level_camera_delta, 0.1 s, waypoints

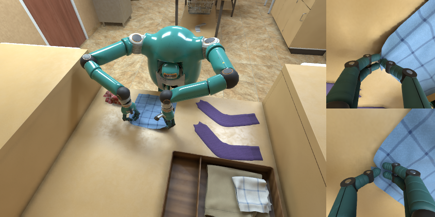R -238 865 643, 2 100 1, 84 -2 54, 4, tips 0 -9 139, 12 12 143, -12 12 143. L -10 837 575, 1 100 0, -54 1 84, 0, tips 0 7 143, 12 -9 145, -12 -9 145. Base. Camera 878, -4 77 64, 100 5 0

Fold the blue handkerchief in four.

R502504501500499500517t500488506i500509503m500508503 L500500500t500484491i500513494m500514494 B500500500
